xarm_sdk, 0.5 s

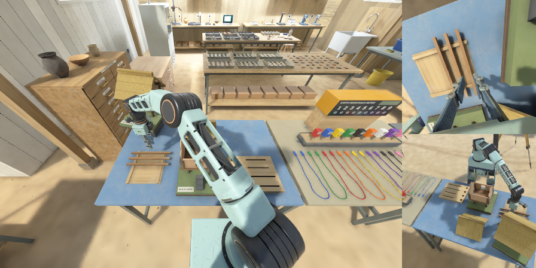R 513 441 89, -2 0 -100, 100 -3 -2, 26. Base. Head 0 47. Camera 0 135 721, 69 0 -73, 0 -100 0
arm.set_servo_cartesian([512.9, 441.4, 88.7, -178.9, 0.2, 88.4])
arm.set_gripper_position(160)
base.move(0.0, 0.0, 0.0)
head.move(0.0, 46.7)

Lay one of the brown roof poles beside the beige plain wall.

arm.set_servo_cartesian([514.5, 448.8, 40.3, -179.6, -0.1, 89.9])
base.move(0.0, 0.1, 0.0)
